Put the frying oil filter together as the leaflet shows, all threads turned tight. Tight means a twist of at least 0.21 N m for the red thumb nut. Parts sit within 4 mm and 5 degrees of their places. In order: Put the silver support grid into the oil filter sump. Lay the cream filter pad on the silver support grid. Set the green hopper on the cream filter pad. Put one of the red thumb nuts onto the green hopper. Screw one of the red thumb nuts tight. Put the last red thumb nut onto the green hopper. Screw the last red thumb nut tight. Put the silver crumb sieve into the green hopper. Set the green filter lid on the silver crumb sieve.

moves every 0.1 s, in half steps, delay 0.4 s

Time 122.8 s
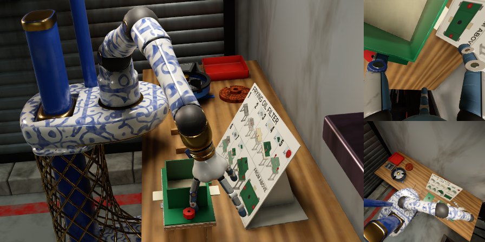C528 R515688488527596502596473505138t500433651i571541646m429541646e468589552

R490496522
R470496520t500494498
R451498504t500497499
R453500468t500499499
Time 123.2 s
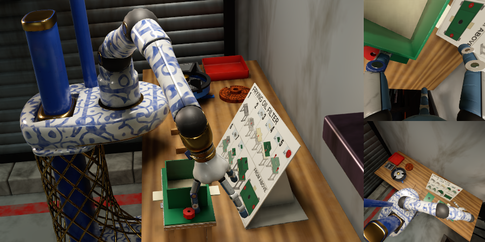C528 R515688489528596502596472507142t500423648i571541646m429541646e467588552

R470502434
R496502444t500501500
R522502482
R536498513
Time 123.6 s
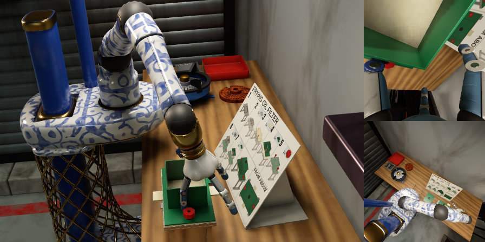C528 R507687489528596502596472507142t500417646i571541646m429541646e463585552

R536500520
R536500525t500506503
R535500530t500511505
R530498531t500517508
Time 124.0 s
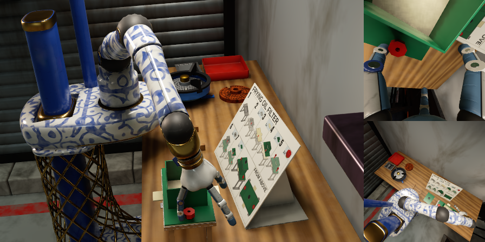C528 R509688482527596502596473507142t500413644i571541646m429541646e464591549

R523498530t500524511
R521498527t500530513
Rt500535515
Rt500539515
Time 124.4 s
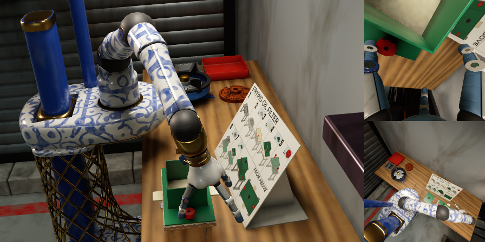C528 R512688485527596501596473510142t500400637i571541646m429541646e466590550

Rt500542515
Rt500545515
R526498524t500548515
R528498530t500550515
